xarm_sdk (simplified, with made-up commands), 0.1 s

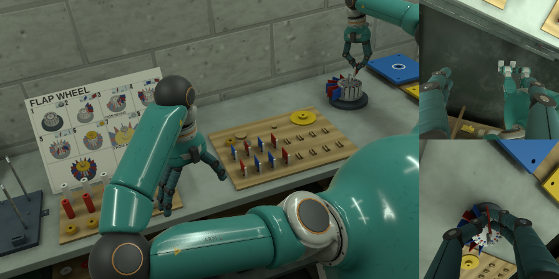R 552 -529 117, -9 -4 -100, -94 -32 9, 0, tips 0 -9 145, 12 6 146, -12 7 146. L 311 319 208, 0 0 -100, 0 -100 0, 126, tips 0 75 145, 12 -74 147, -12 -74 147. Base. Camera -270 594 777, 71 -41 -57, -57 -81 -13
right.set_servo_cartesian([552.5, -528.9, 117.5, 174.6, -0.5, -71.4])
right.set_gripper_position(0)
right.move_thumb(0.0, -8.6, 144.8)
right.move_index(11.5, 6.1, 146.4)
right.move_middle(-11.5, 7.2, 145.9)
left.set_servo_cartesian([311.2, 318.5, 208.2, 180.0, 0.0, 0.1])
left.set_gripper_position(850)
left.move_thumb(0.0, 75.1, 145.4)
left.move_index(11.5, -74.1, 146.5)
left.move_middle(-11.5, -74.1, 146.5)
base.move(0.0, 0.0, 0.0)

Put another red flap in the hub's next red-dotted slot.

right.set_servo_cartesian([552.5, -527.7, 116.0, 174.4, -0.3, -73.7])
right.move_thumb(0.0, 0.8, 140.5)
right.move_index(11.5, -1.6, 142.9)
right.move_middle(-11.5, 1.4, 143.4)
left.set_servo_cartesian([311.2, 318.8, 208.4, 180.0, 0.0, 0.1])
base.move(0.2, 0.1, 0.0)
